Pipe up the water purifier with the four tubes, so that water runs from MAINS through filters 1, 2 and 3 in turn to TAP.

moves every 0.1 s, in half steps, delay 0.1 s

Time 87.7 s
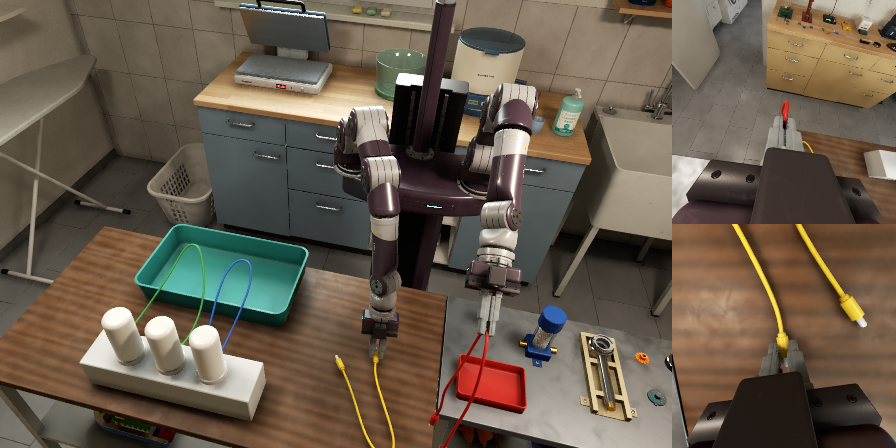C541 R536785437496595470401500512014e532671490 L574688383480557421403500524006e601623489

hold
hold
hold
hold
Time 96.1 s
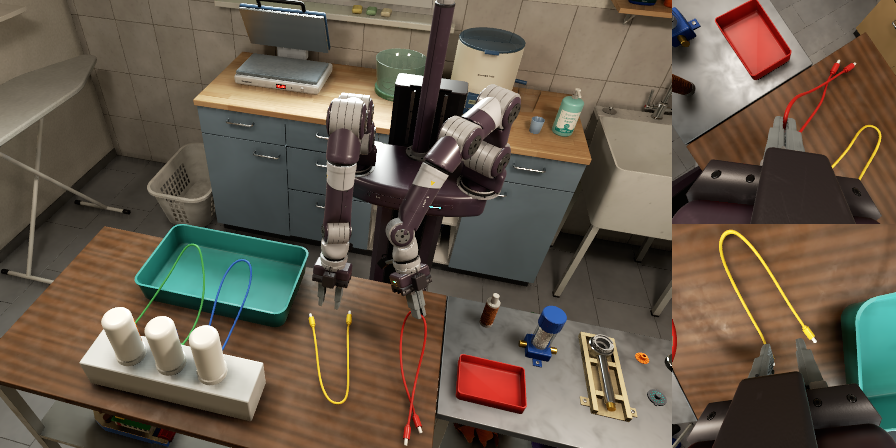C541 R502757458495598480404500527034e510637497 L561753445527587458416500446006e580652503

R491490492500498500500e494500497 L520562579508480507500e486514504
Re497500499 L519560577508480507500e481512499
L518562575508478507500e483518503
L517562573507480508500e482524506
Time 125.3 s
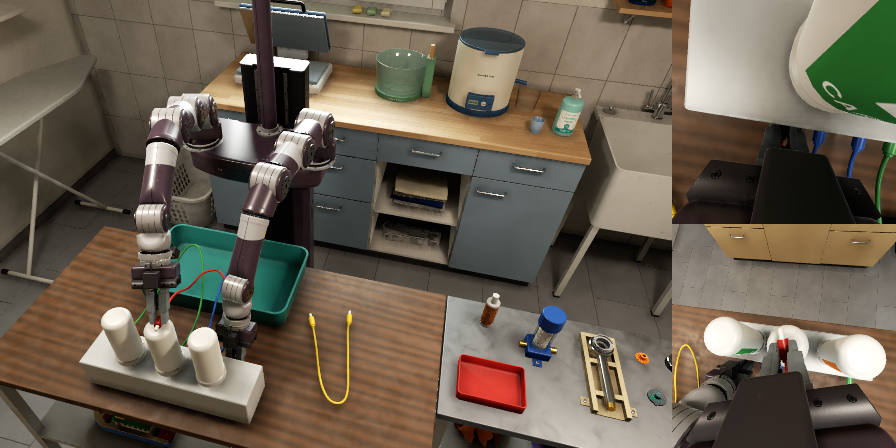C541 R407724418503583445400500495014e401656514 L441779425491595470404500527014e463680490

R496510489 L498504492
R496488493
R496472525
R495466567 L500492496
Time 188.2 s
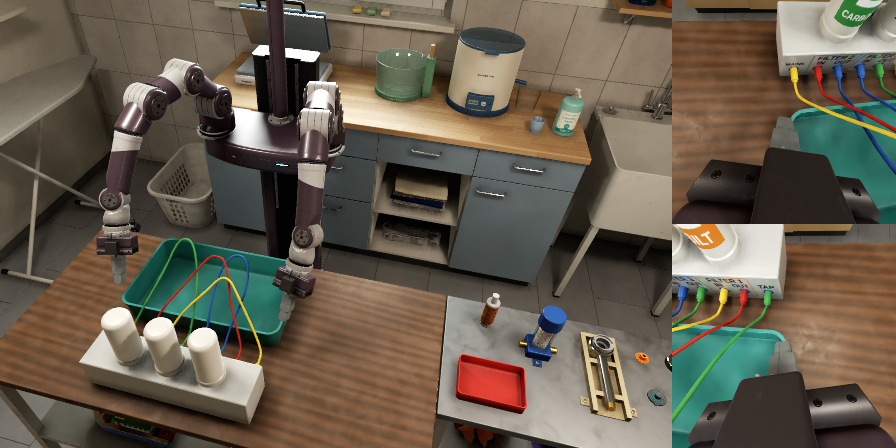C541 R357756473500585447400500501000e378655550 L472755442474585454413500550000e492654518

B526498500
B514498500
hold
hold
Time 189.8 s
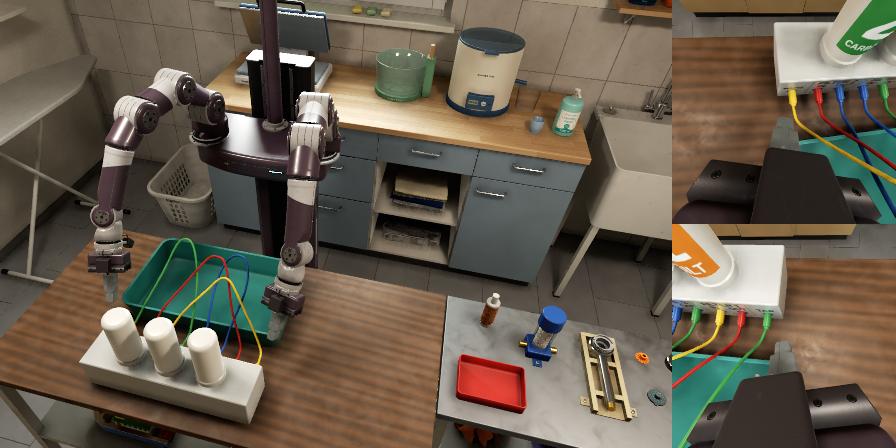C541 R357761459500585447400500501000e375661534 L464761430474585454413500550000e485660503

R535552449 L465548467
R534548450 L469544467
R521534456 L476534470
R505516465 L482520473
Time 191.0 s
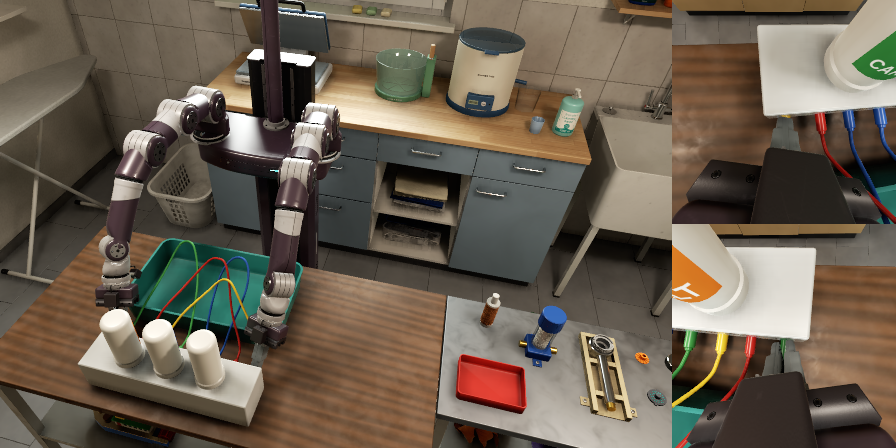C541 R364772444500585448400501501009e378677524 L456772419474585455413500550000e480679496

hold
hold
R497502488 L497508490
R494502482 L494508482
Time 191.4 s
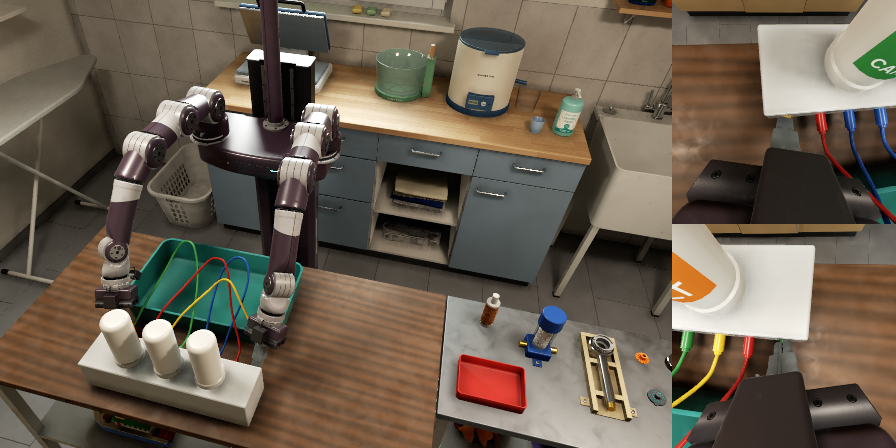C541 R363773444500586448400501501000e378678524 L456772419474585455413500550000e480679496

R493502476 L494508478
R490502471 L491508473
R498506492502500499500 L498508492502500499510
L499508494502500499505
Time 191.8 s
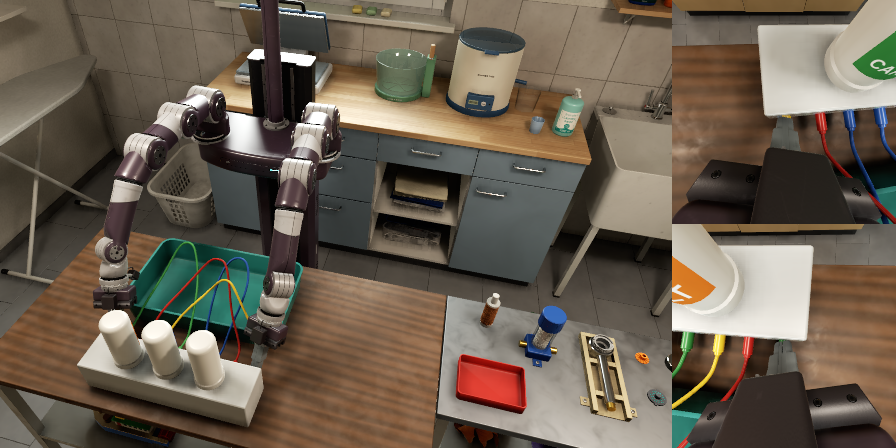C541 R362772444501586449400501501000e378679523 L455772419474586455413500550009e480679496

hold
L500508493
hold
R502500496 L500506496
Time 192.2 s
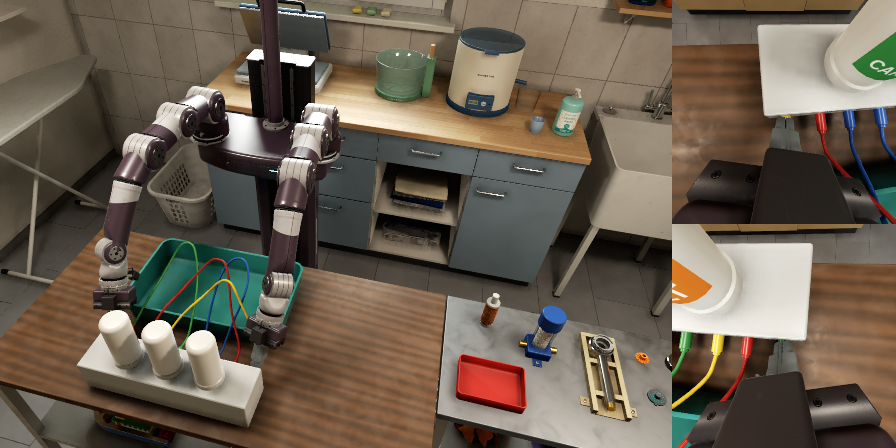C541 R362773444501586450400502501000e378679523 L456772418475586455413500549000e480679496

R501484509 L508490507
R496464525 L518470520
R495446547 L529446539
R495436567502500499500 L536434558502500499500
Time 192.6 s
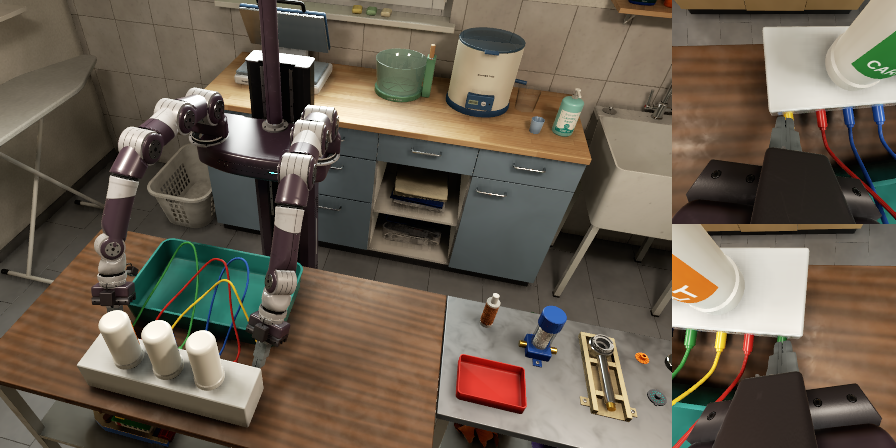C541 R362769446501586450400502501000e377673524 L458768420475586455413500549000e481673497

R498440589507502500500 L543442582508496498500
R504456606514504501500 L546458600515494494500
R506474619523506500500 L547476614522492490500
R509484631528508500500 L549488624525488488500
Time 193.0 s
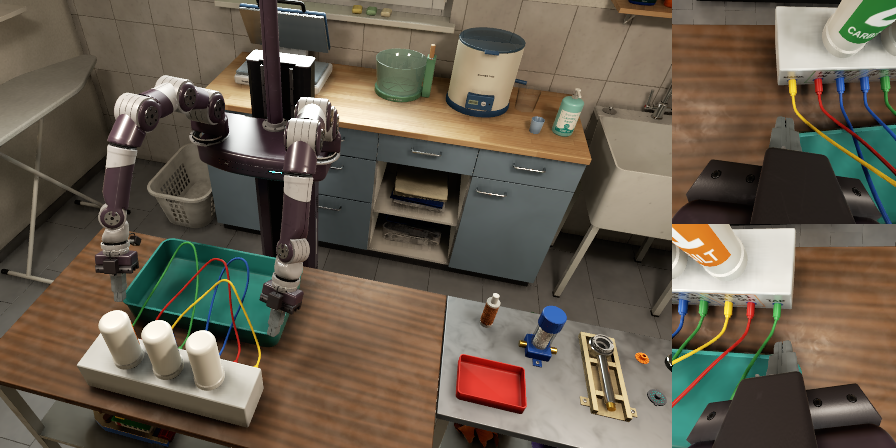C541 R362757469499591458400501504000e377650534 L469757441481591462411500545000e485649505

R512488636530508499500 L549492629528488488500
R515488637529508497500 L547492632528488488500
R521492636529508497500 L537494636530488487500
R530496633531508498500 L525498636531488489500
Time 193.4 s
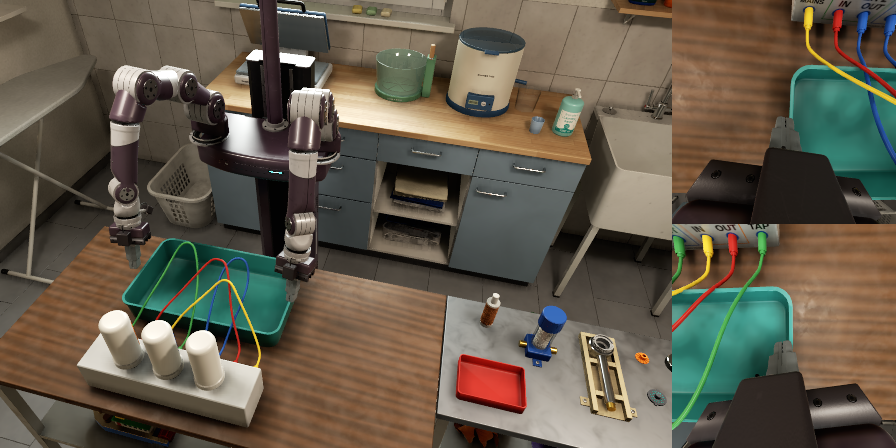C541 R365754494498597475401501510000e378639540 L478755465490597477407500538000e487639510

R543500626533508497500 L510504633531488489500
R554504617535508496500 L495506628531490489500
R563508609535510496500 L481508627532492491500
R570512601532510495500 L472512620530492492500
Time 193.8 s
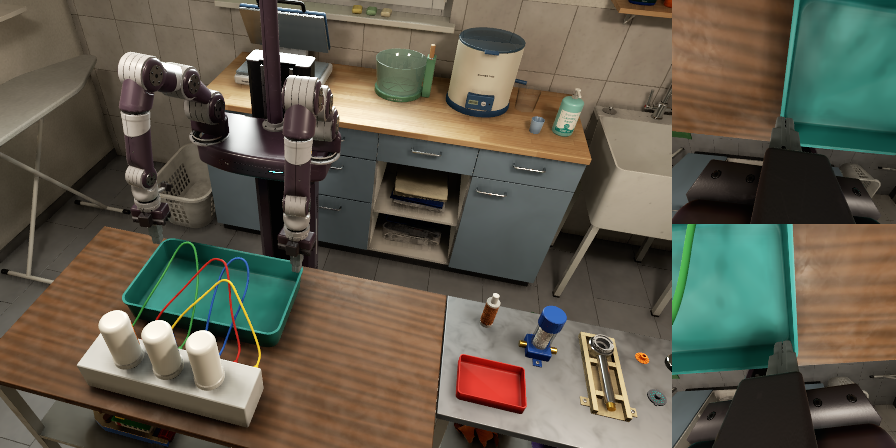C541 R377755522500600501402500518000e384632543 L478756496500600501404499530000e482632516

R571518595529508495500 L469516617530492492500
R566526587528506493500 L468524609528492493500
R549546564520506495500 L478544582520494495500
R525562536510504497500 L490562550512496497500
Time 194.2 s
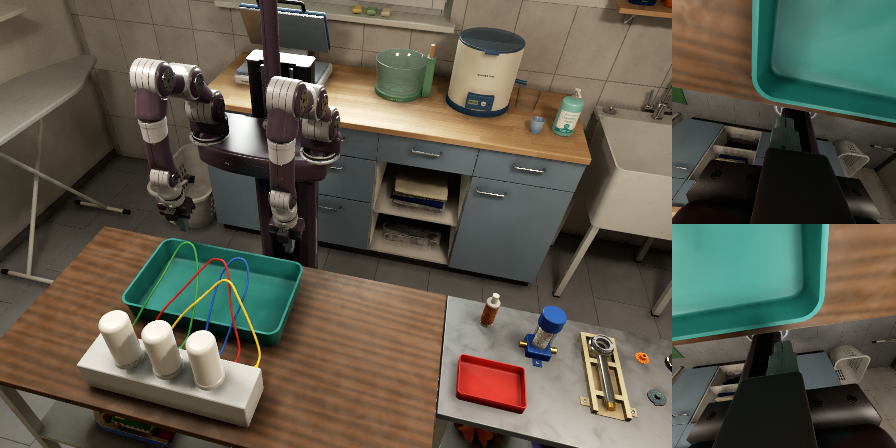C541 R390760538504598518403500522000e389634540 L472761516505598518403500524000e474634517

R513570518 L496570525
R505568509502500499500 L499568510
R500552496 L500554496
R496532486 L497536483
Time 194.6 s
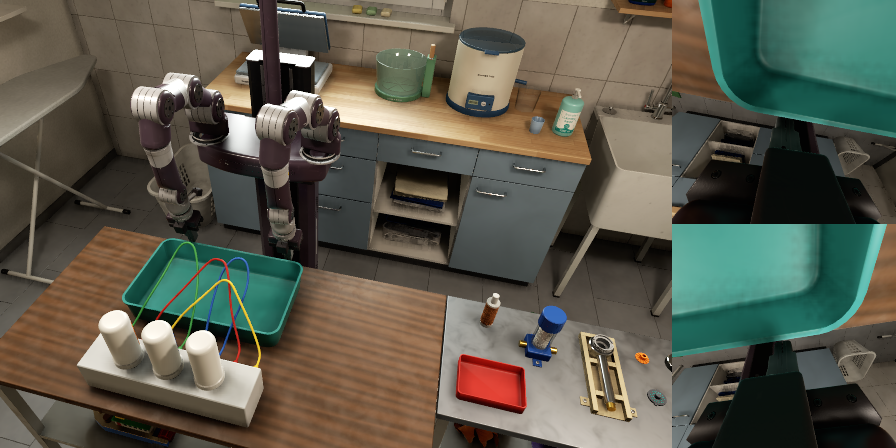C541 R392776541505597522403500523000e389648531 L471776520506597522403500523000e468649510

R495514480 L494518478
R493502476 L493504476
R492498474 L495498475
R493498476 L495498475
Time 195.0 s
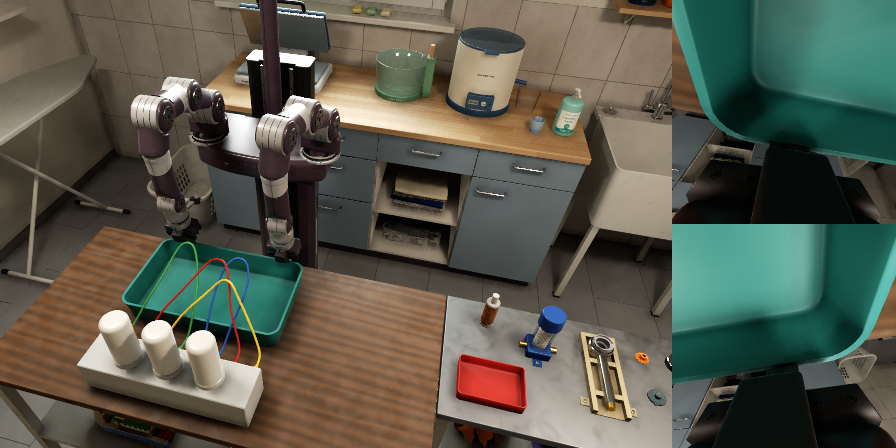C541 R390779536505597522403500523000e388653529 L470779515505597522403500523000e468654507

R493500472 L492498470
R494500473 L493498472
R497498483 L496498481
L498498489
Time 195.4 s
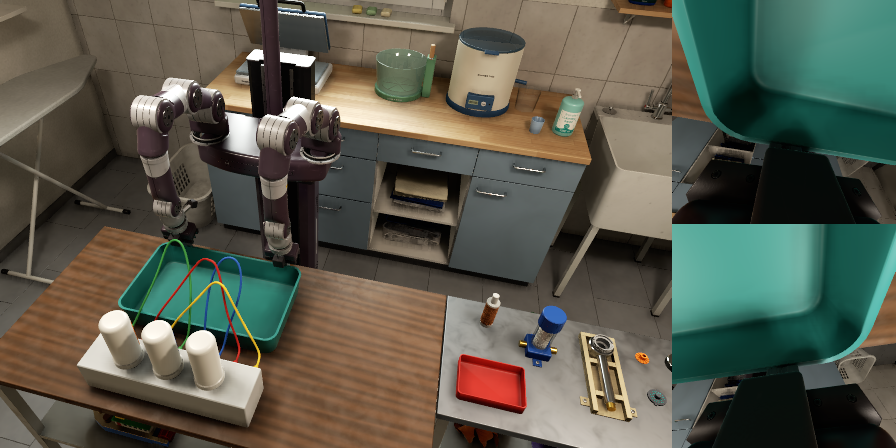C541 R389779531505598522403500524000e387654528 L469779511505597522403500523000e469654507

hold
hold
hold
hold
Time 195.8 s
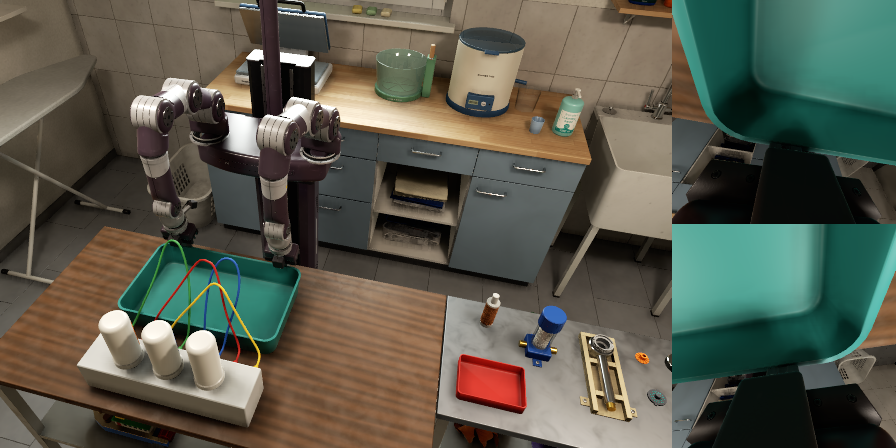C541 R389779531505598521403500523000e387654528 L469779510505597522403500523000e469654506

hold
hold
R501500502 L501498502
R501500506 L501498506
R502498511 L502498511
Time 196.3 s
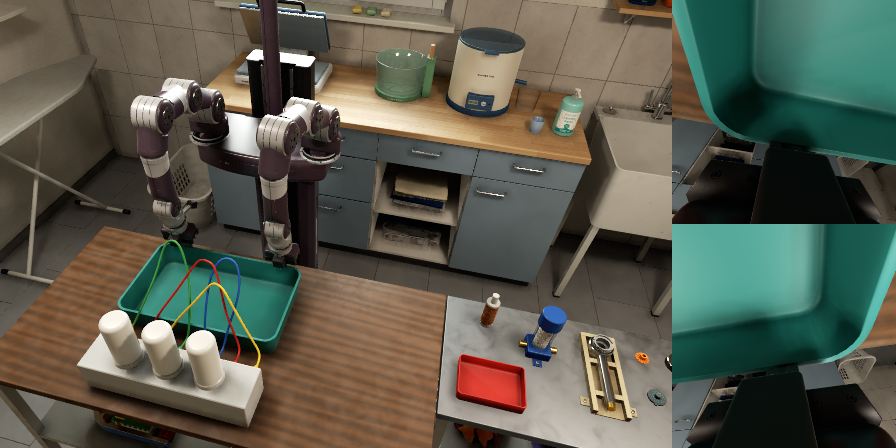C541 R389779532505598521403500523000e388654528 L469779511505598521403500523000e469654506

R503498512 L503498512
R505498516 L503498512
R505498516 L504498514
R505498516 L505496516
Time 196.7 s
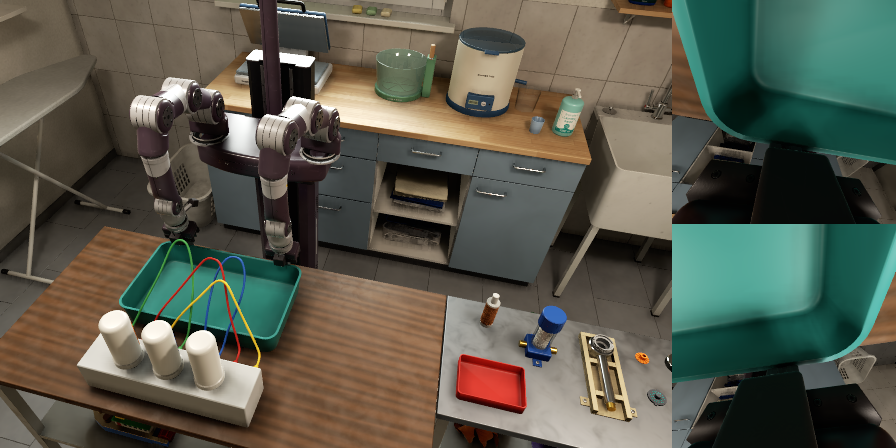C541 R390779534505598521403500523000e388653529 L470779513505598521403500523000e468654507

R506494518500500500508 L504492519500500500508
R507480524 L505480525
R507464528500500500508 L507464528501500502508
R504452530 L512452528
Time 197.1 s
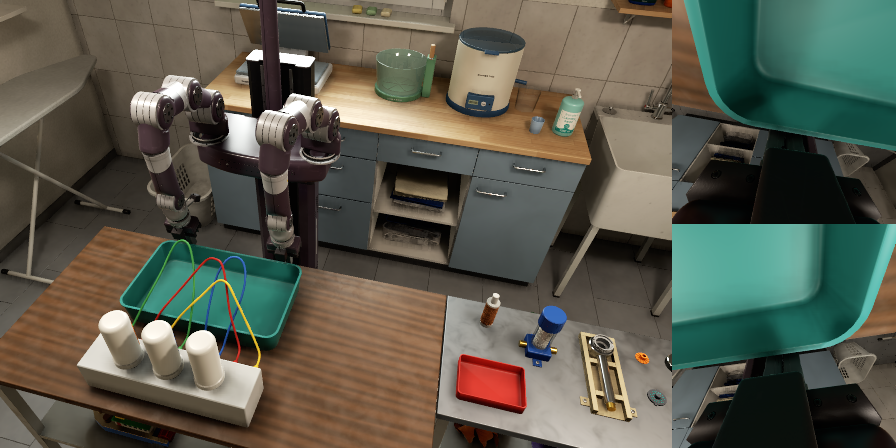C541 R391776538505598521403500523014e388651530 L470776517505598521403500523014e468652508

R500444528500500500514 L516444523500500500514
R490434519 L521434513
R482426513502500499514 L525426504502500499514
R478422510 L527422498
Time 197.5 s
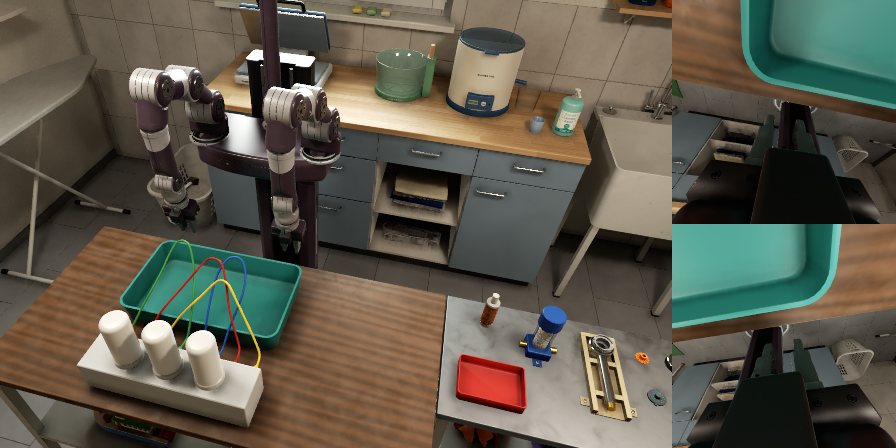C541 R390762543505598521403500523041e388639537 L474763521504598521403499523041e473639514

R480422509503500501508 L526424497502500499508
R482434508 L524436498
R487452505 L520452498
R492474502 L510472497
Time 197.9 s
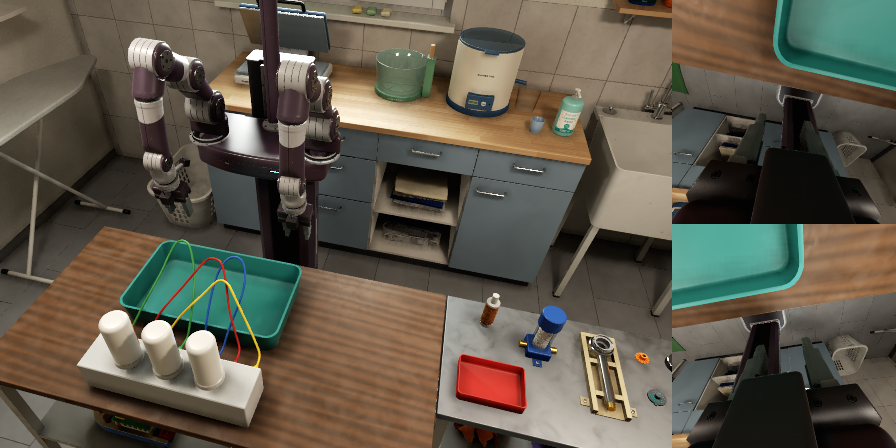C541 R386747545506598521403500523050e388625549 L480748520504597522403499523050e481626523

hold
R498498501
hold
R501498502
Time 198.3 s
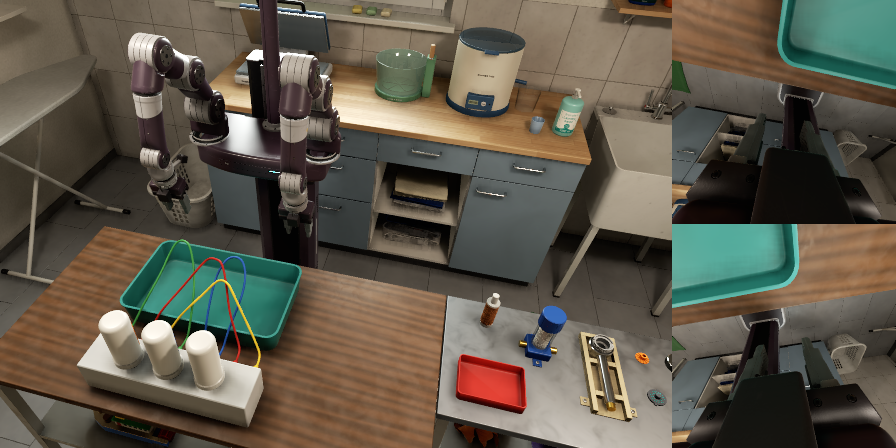C541 R385745544506597522403500524050e388623552 L480746519505597522403499523050e482623526

hold
hold
hold
hold
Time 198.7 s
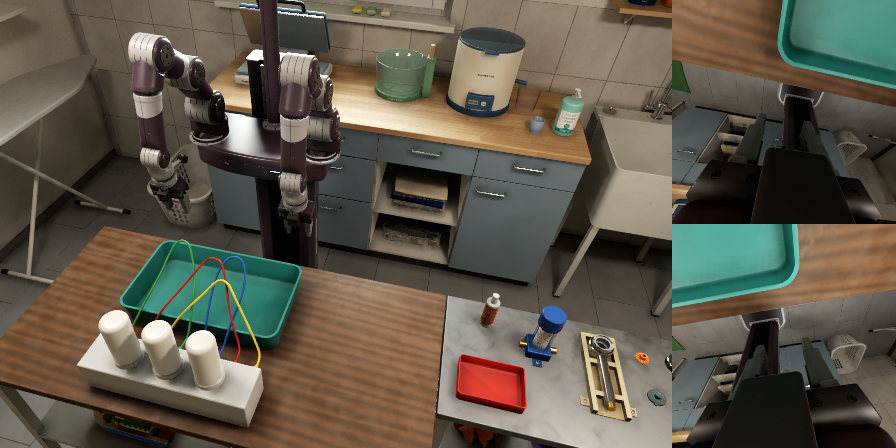C541 R385745544506597522403500524050e388623552 L480746519505597522403499523050e482623525

hold
hold
hold
hold
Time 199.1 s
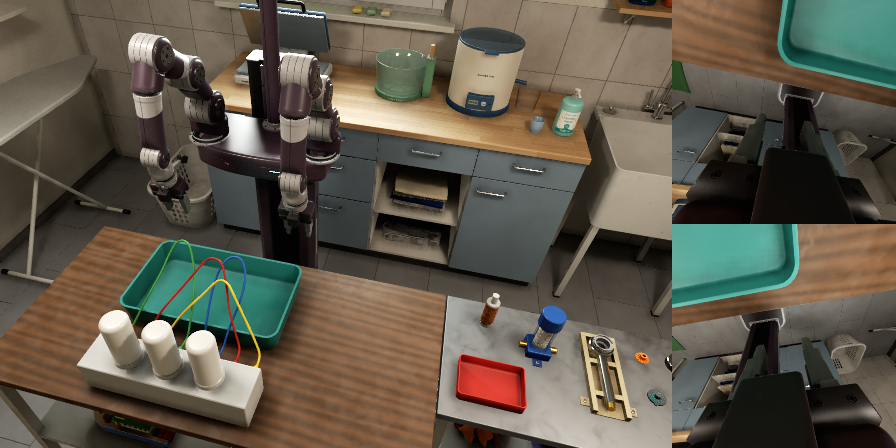C541 R385745544506597522403500524050e388623552 L480746519505597522403499523050e482623525

hold
hold
hold
hold
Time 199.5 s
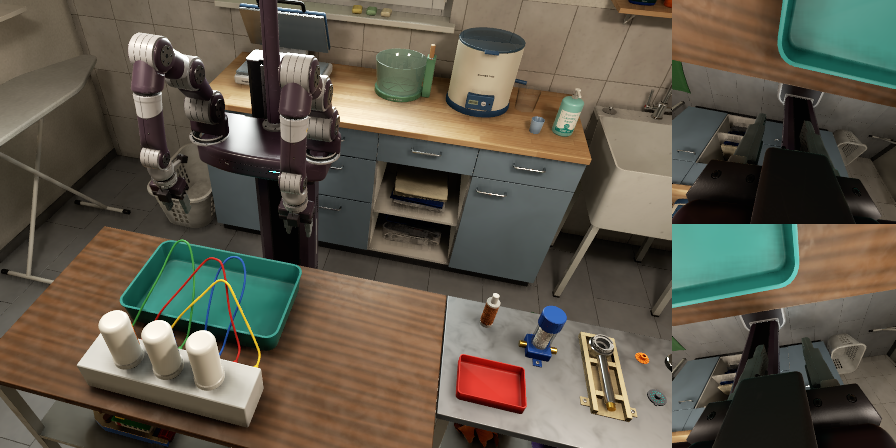C541 R385745544506597522403500524050e388623552 L480746519505597522403499523050e482623525

done
